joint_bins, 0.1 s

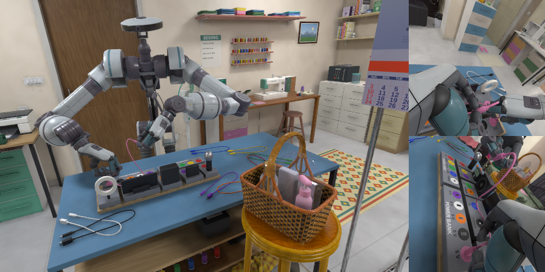R joints 53 47 -41 102 78 -63 -40, 678 -189 71, 12 3 -99, 32 95 7, 9, tips 24 38 133, 26 79 135, 9 54 93. L joints 67 44 -62 120 47 -52 99, 637 -46 197, -8 -79 -60, -97 -7 22, 0, tips 25 -44 134, 28 -68 135, 9 -56 79. Torso joints 519. Base. Camera 1613 89 576, -92 16 -35, 18 98 -4

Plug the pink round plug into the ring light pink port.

130 129 129 130 129 125 130 18 128 128 128 128 128 128 128 128 128 128 128 128 128 128 128 128 1 128 128 128 128 128 128 128 128 128 128 128 128 128
